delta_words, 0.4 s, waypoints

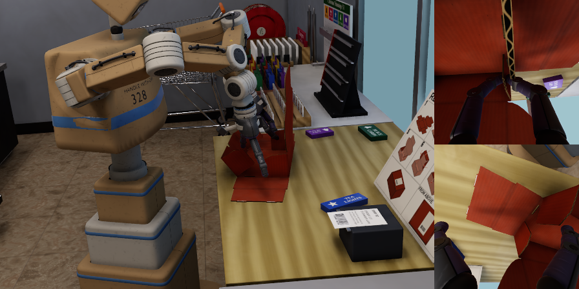R 62 587 1453, 11 99 10, -24 -8 97, 126, tips 0 -101 126, 0 100 130. L 152 613 1749, 53 84 -12, 22 0 98, 0, tips 0 5 145, 0 -8 146. Base. Camera 669, -2 34 94, 100 7 0

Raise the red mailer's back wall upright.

R left 2 down 19 near 14 tipaway 9 ccw 32 tipright 11t500501501i500502498 L down 4 away 1 tipleft 1t500488494i500520490 B500500500
